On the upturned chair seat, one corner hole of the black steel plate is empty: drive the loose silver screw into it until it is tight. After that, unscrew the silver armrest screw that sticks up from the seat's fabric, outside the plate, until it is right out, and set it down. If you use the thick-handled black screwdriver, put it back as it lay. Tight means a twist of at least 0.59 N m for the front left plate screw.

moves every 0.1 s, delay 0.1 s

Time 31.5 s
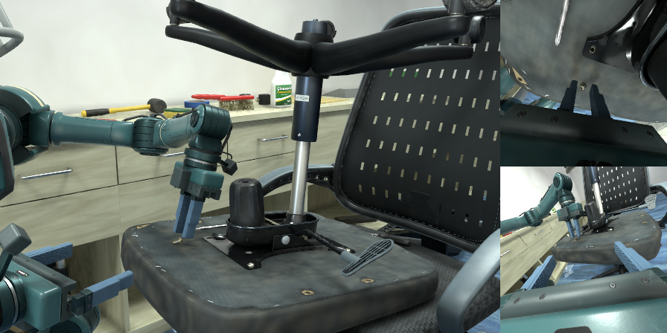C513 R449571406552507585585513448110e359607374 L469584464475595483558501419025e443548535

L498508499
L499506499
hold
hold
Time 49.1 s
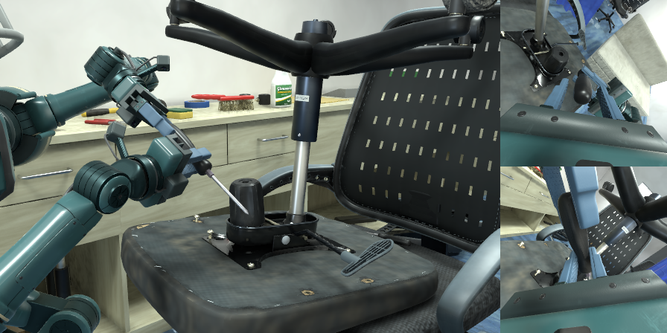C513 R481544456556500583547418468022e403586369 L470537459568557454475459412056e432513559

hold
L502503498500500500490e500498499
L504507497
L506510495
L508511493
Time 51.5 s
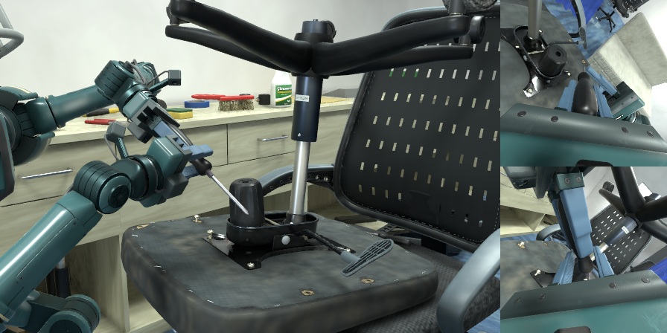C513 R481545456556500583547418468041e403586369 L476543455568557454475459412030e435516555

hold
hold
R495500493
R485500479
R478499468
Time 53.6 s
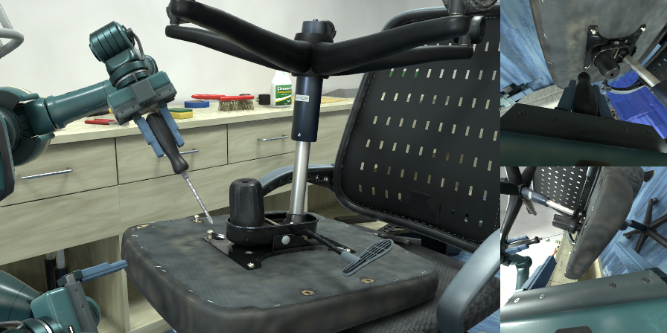C513 R464587403559508580533589467110e357581346 L466541458547586480582466547030e439515542

R511519517519503527500 L492498504486453515500
R507511511512502517500 L492498504487452514500e499492489
R503505505505501507500 L493498504488452513500e495483492
L494497503490451512500e494481492
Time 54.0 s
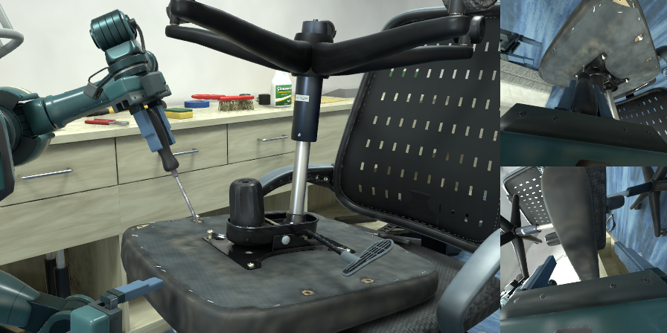C513 R468596410559508580493600495110e363583347 L463540460537592490536496593030e439514537

L495497504491451510500e492478492
L495498504492450509500e491479493
R500500500500500500500 L496498504493449508500e494486491
L498498504495449507500e493485489
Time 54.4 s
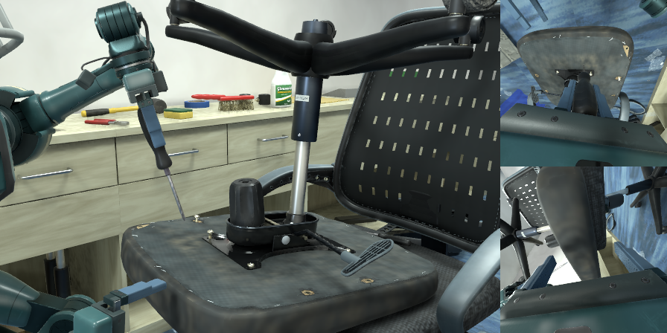C513 R469596410559508580492600495110e363583347 L461539462526596500466509594030e436505534

L500499505497449506500e491483490
L503499506498450504500e491483490
L507501506499449503500e489481488
L513501506499449502500e488481486
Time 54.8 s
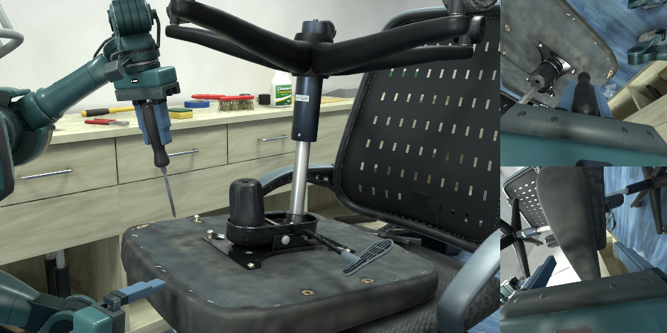C513 R469596410559508580492600496110e364583347 L461539464513599510411507546030e433499529

L520503506498449500500e488483484
R500500500 L525505506498456499500e494493486
L526505506498466499500e502503488
L525506505499479501500e507510489
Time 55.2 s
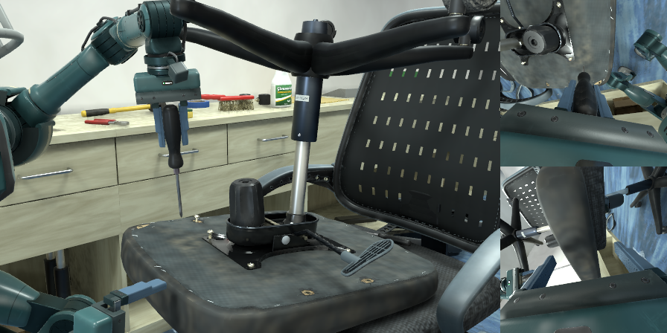C513 R469596410559508580492600496110e364583347 L468540466503599514403506477030e429492523

L525506505499491502500e509513488
L524506504499498503500e508514487
L521505505499500503500
L517504504500500502500
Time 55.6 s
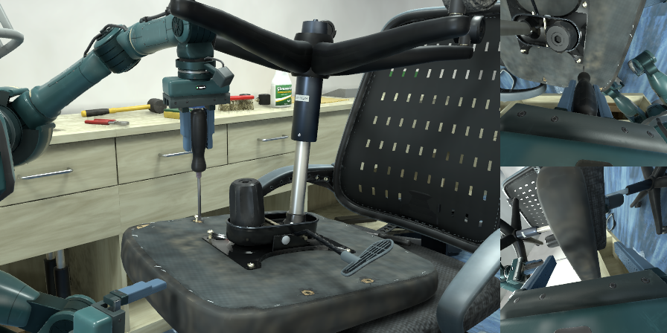C513 R469596410559508580492600496110e363583347 L480543468497599512409502459030e432499517

L513503503500500501500
L508502501500500501500
hold
hold
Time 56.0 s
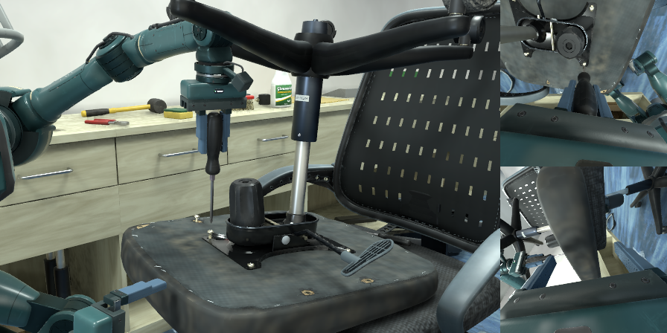C513 R469596410559508580492600496110e363583347 L484544469494599512409500458030e434502514

hold
hold
hold
R503500505 L500502501500495500500
R507500510 L499504501501491499500
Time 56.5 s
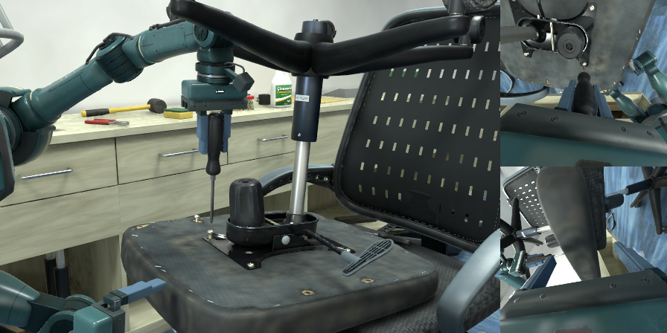C513 R469596410559508580492600496110e364583347 L484544469494599512409500458030e434502514

R511501516 L499506501501492499500
R513502518499501500500 L499505500500495499500
R513501519
R512501517 L499501501500499500500
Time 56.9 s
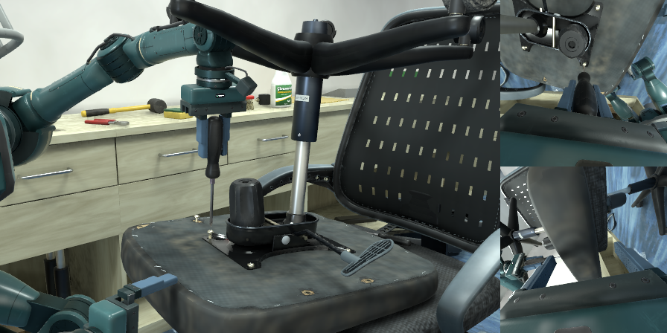C513 R473596416559509580492600495110e368585349 L484546469494599512414501449030e434502515

R509501512
R506500508 L500500500
R503500504
R501500502500501500500
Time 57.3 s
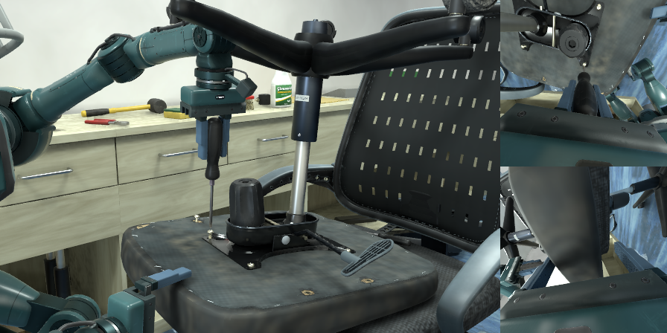C513 R477597422560509580492600495110e373586351 L484547470494599512414501449030e434502515

hold
R500500500500500500460
R500500499500500500460
R500500500500500500460
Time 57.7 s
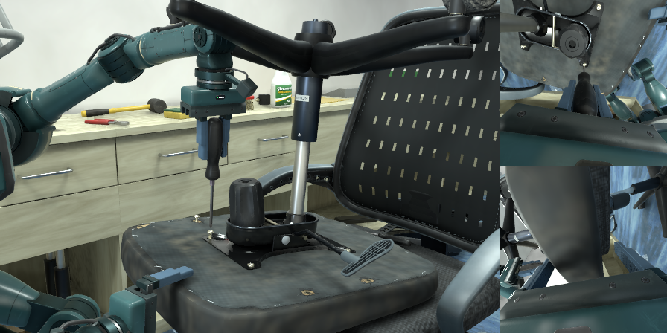C513 R477597422560509579492600495104e374586351 L484547469494599512414501449030e434502515

R500500500500500500460
R500500500500500500460
R500504500499500501460
R499506500499500501460
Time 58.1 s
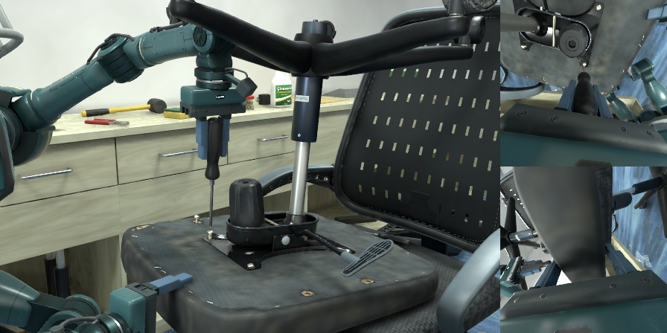C513 R477595422560508579493600495075e374586351 L484547469494599512414501449030e434502515

R500505500499500501490
R500505500499500501490
R500505500499500501490
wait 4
R500503500
R500501500500500500500
hold
R500500500
hold
hold
L499504500500501500500
L499508499500502500500
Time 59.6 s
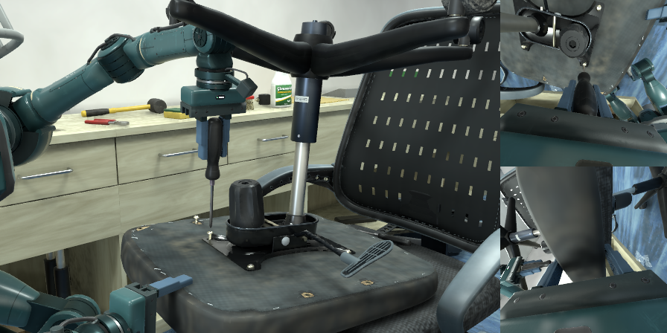C513 R477595422560508579493600495073e374586351 L484547469494599512414501449030e434502516

L499508500
L500506500
L500504501
hold
